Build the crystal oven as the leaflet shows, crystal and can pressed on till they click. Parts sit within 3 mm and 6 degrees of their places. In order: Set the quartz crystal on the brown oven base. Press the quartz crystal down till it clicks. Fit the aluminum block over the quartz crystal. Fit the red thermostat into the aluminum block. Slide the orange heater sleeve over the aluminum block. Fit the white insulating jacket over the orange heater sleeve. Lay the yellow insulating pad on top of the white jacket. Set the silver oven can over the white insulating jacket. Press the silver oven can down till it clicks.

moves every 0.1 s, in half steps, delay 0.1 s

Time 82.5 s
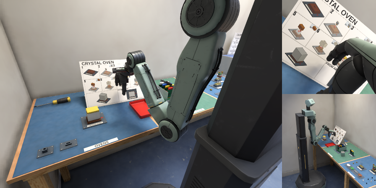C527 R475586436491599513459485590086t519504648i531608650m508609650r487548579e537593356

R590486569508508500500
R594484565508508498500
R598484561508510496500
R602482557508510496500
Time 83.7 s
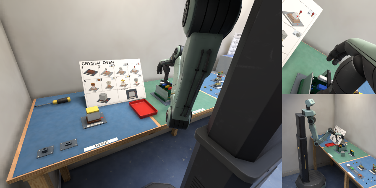C527 R545577471499597526474475593086t519504648i531608650m508609650r487548579e546591370

R617504524502508498500
R617510522500508500500
R617516520498508502500
R615520519498506502500
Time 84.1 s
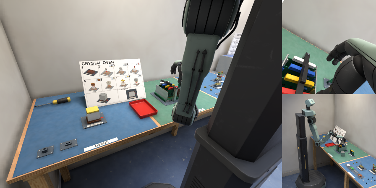C527 R571578476499596526479474594086t519504648i531608650m508609650r487548579e554589376

R612524517498506502500
R600528513498506502500
R588530511500506502500
R570532508500504502500
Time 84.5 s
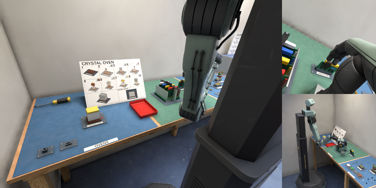C527 R595584480498597525484475596086t519504648i531608650m508609650r487548579e564586381

R556534506498504502500
R538532503
R522530503
R510522500
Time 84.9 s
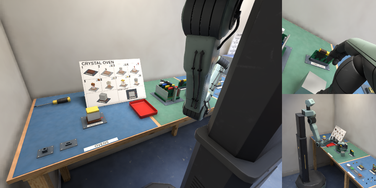C527 R606591481496597524486476596086t519504648i531608650m508609650r487548579e569585382

R504514500
hold
hold
R498500500
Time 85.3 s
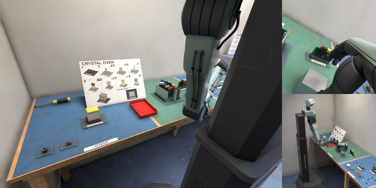C527 R607594481497597524486476596086t519504648i531608650m508609650r487548579e568585381

hold
Rt500502500i500498500m500499500
R494512498t500506500i500495500m500496500
R486528496500500502500t500507500i500494500m500495500
R486540496t500506500i500494500m500495500
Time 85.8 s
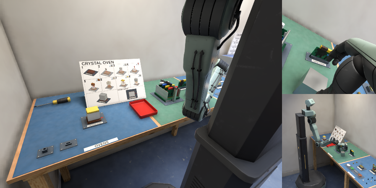C527 R606595481497597524486476596082t519506648i531606650m508607650r487548579e568585380

R492544498t500505500i500494500m500495500
R498538498t500505500i500494500m500495500
R500530498t500505500i500495500m500495500
R500520500t500504500i500495500m500495500
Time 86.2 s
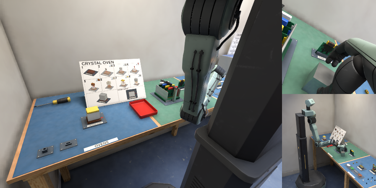C527 R604604480496597524486476596067t520513648i531598650m508601650r487548579e564587377

R500512500t500504500i500495500m500495500
Rt500504500i500495500m500495500
Rt500504500i500495500m500495500
R500500500t500499500i500495500m500495500
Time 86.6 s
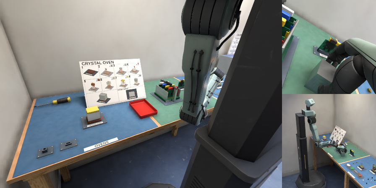C527 R604607480496597524486476596056t520518648i531592650m508594650r487548579e564588376

Ri500501500m500495500
Rt500501500i499500500m501500500
Rt501508500i499498500m500500499r500500499
Rt501513499i500494499m500497499r500500496
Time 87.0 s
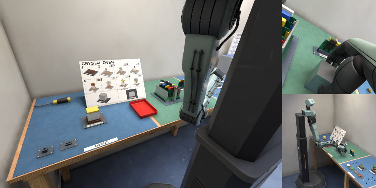C527 R605607480496597524486476596055t519517648i531591650m508590650r487548579e564588376

Rt501514499i500493499m500494499
Rt500512499r500500496
Rt500513498i499492499m500493499r500500497
Rr500500497
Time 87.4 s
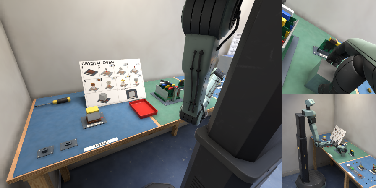C527 R605607480496597524486476596051t520520649i531590650m509591650r487548575e564588376

Rt501513498r500501497
hold
R500486500r500501497
R498464500
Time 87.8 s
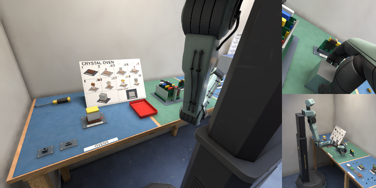C527 R604607480496597524486476596051t519520649i531589650m509590650r487549571e564588376

R490442500r500501497
R480426499
R460418497500498498500
R436414496500498496500r499501499
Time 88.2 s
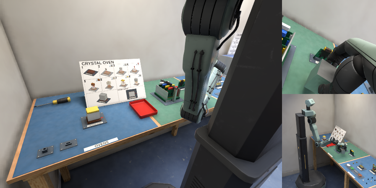C527 R601593480496597524486476596051t519520649i531589650m509590650r487550568e565587379

R416422495502498496500
R402434493
R392446491502498498500
R388456491502496496500
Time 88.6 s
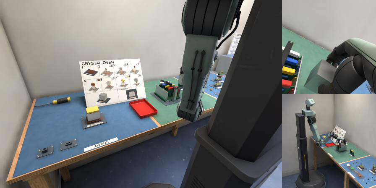C527 R582577479499597526485475595051t519520649i531589650m509590650r486551567e561587381

R386468489
R384476487500496500500
R382482484500496500500
R382486482500496500500
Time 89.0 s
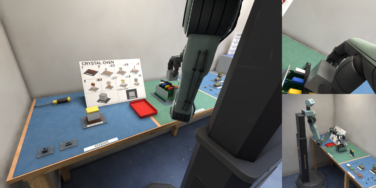C527 R557570476501596526482474595051t519520649i531589650m509590650r486551567e552588381

R383490480500494500500
R383496476498494500500
R385502473496494502500
R387504471496492504500
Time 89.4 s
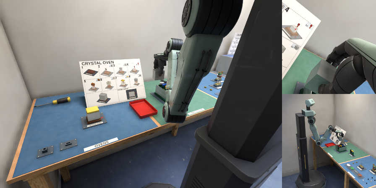C527 R530569471501597525478475594051t519520649i531589650m509590650r486551567e543589378

R387508467498492504500
R389512461498494504500
R393512455496492506500
R395514451496492506500t502514498i500494499m499494498
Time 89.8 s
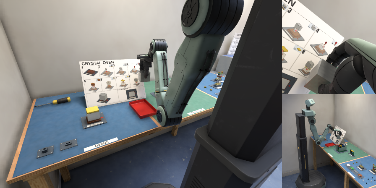C527 R505571463498597523474477594051t519520649i531589650m509590650r486551567e536590374

R400516445496492506500
R402516439498492506500
R406514433498492504500
R410514425498490504500
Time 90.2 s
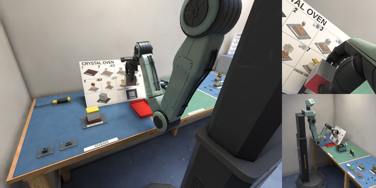C527 R483574450493597521470478593051t520520649i531589650m508590649r486551567e532591367

R414514419498490504500
R420512416498492502500
R425510414498492502500
R429510412498492502500
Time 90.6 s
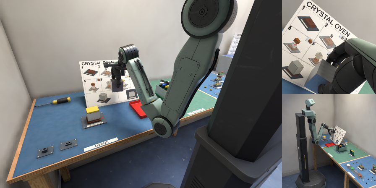C527 R464577431491598520465478591051t520520649i531589650m508590649r486551567e530592361

R433510412500492500500
R437510412500492500500
R442510416500492500500
R450512424500492500500
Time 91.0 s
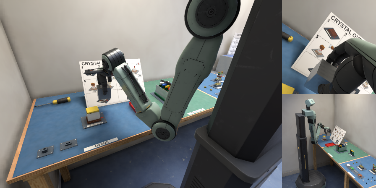C527 R448580409490597521459477588051t520520649i531589650m508590649r486551567e528592355

R460514437
R468516447498496500500
R475516459498496500500
R483516471500496500500
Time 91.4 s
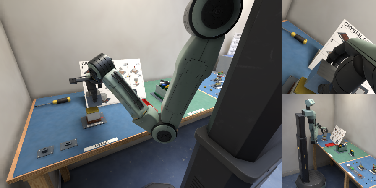C527 R441583398490597521456477587051t520520649i531589650m508590649r486551567e527592353

R490514484
R496512494
R500508498
hold
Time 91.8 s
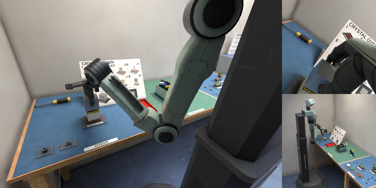C527 R439586395489597521455477586051t520520649i531589650m508590649r486551567e528592352

hold
R500498500
R500500500498498500500t500514498m500495499
R500500502498496500500
R502502502
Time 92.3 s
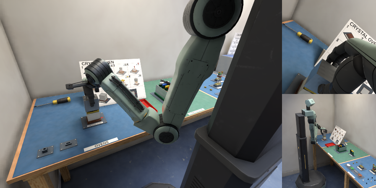C527 R439586395489597520454478586051t520520649i531589650m508590649r486551567e528592353

R502504502
R500504500
R500504500
R500506500
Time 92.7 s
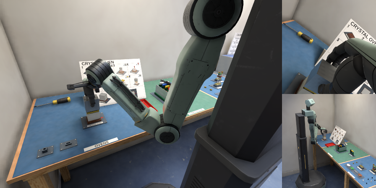C527 R439587395489597519454478586051t520520649i531589650m508590650r486551567e529592353

R500508500
R500508500
R502510500
R502510500
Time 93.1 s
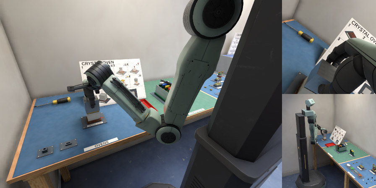C527 R439589395489597519454478586051t520520649i531589650m508590650r486551567e530592352

R500510500
R500510500
R500510500
R500510500
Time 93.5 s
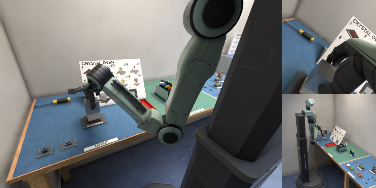C527 R439591395489597519454478586051t520520649i531589650m508590650r486551567e532593352

R500510500
R500510500
R500510500
R500510500
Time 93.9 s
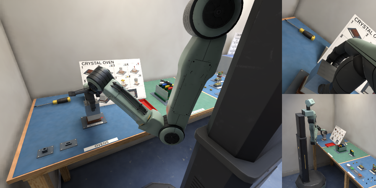C527 R439593395489597519454478586051t520520649i531589650m508590650r486551567e534593352

R500510500
R500510500
R500510500
R500510500
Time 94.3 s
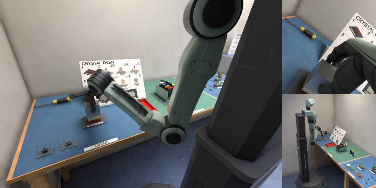C527 R439596395489597519454478586051t520520649i531589650m508590650r486551567e535593352

R500510500
R500510500498502500500
R500510500
R500510502
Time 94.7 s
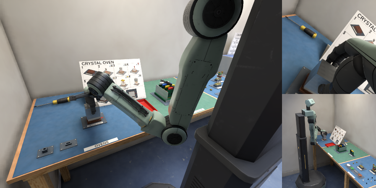C527 R439598395489598519455478586051t520520649i531589650m508590650r486551567e536593352

R502510500
R502510500
R500508500
R500508500
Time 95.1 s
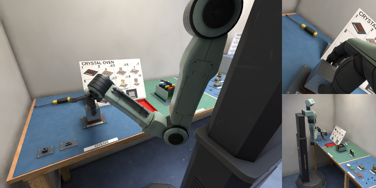C527 R439601395489598519454478586051t520520649i531589650m508590650r486551567e538593352

R500510500
R500508500
hold
hold
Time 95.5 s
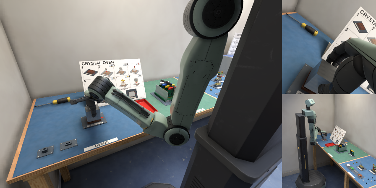C527 R439602395489598519455478586051t520520649i531589650m508590650r486551567e538593352

Rt501513498
R500500500t500506500i499497500m500498500
R500502500t500499500i500501500m500500501
Rm500501500
hold
Rt500499500i500501500m500501499
R500498500i500502500m500502500
R502482496t500495500i500506500m500505500r500499501
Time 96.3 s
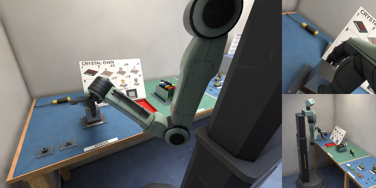C527 R439603395489598519455478586055t520518649i531591650m508592650r486551567e539593352

R504466490498500498500t500494500i500508500m500507500r500498506
R509464478492500496500t500496500m500506500r501499506
R511470468486500494500r501499507
R511482466486500492500r500499506
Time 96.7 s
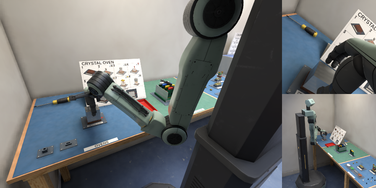C527 R440597393490598516454481587067t520513649i531599650m508599650r486550572e535593352

R509494468488500492500r500499505
R507504478492500494500r500500503
R504508486494500498500r500500502
R502510494
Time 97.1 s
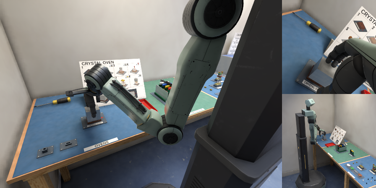C527 R442595386495600508454491588068t520512649i531600650m508600650r487549579e532592352

R502510498
R500508500
R500510500
R500512500
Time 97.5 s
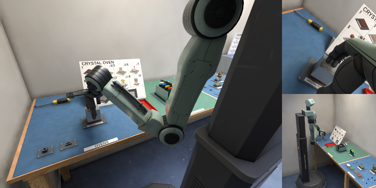C527 R443597385495600507454492588068t520512649i531600650m508600649r486549580e533593352

R500516500
R500518500
R502522500m500501502
R500524500
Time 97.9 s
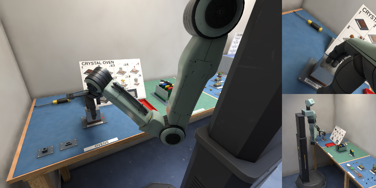C527 R442597385494599508454490588068t520512649i531600650m508599649r486549580e534593352

R500528500i499500500
R500530500
R500532500m500501503
hold
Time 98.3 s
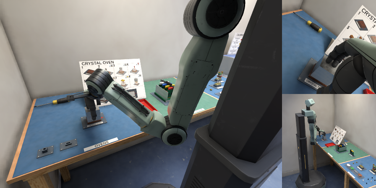C527 R442598385493599510454488588068t520512649i531600650m508599648r486549580e535593351

Ri500500501
Rm501501504
Rm501502504
Rt500498500i500503501m501504504
R500520500t500495500i500507500m501509503
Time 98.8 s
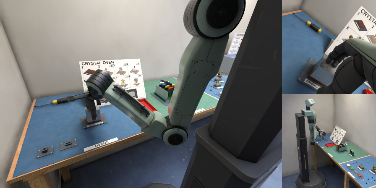C527 R442598385493599511454487588068t520512649i531599650m508599649r486549580e535593351

R500508502t500492500i500512500m501514503
R498490504t500490500i500512499m501519502
R498470504t500489500i500510499m501525501
R494458502496500504500t500489500i500509500m500514498
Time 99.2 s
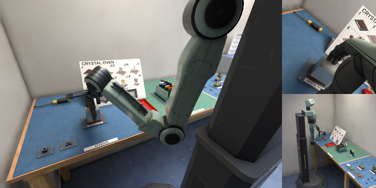C527 R442596385495600508454490588092t519502649i531612650m509616652r486549580e533593352

R490456498500502510500t500489499m499505498
R490450498500504512500t500491499i500505500m499502499
R494442500500502512500t500494499i500506499
R504442500502500510500
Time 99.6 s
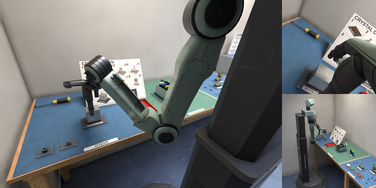C527 R440585385488599508456488589115t519488648i531622650m508625650r486549580e527592352

R512448500502498508500
R514466500500496506500
R512488500500496506500
R506502500
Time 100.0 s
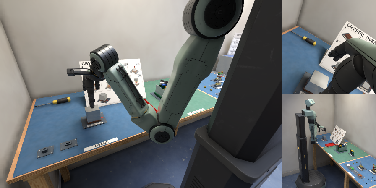C527 R442575385482598508455484588115t519487647i531626649m508626650r486549580e524591352

R502508500
hold
hold
hold
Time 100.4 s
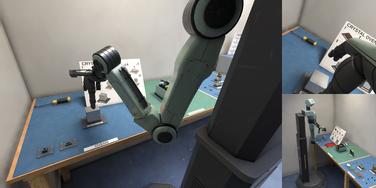C527 R443576385481598508455484588115t519487647i531626649m508626650r486549580e526592352

hold
hold
hold
hold
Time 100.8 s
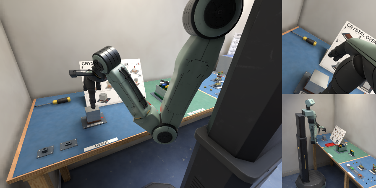C527 R443576385481598508455484588115t519487647i531626649m508626650r486549580e526592352

hold
hold
hold
hold
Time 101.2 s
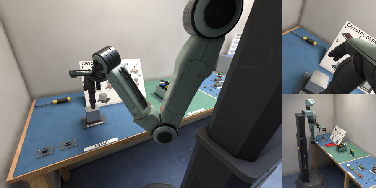C527 R443576385481598508455484588115t519487647i531626649m508626650r486549580e526592352

done
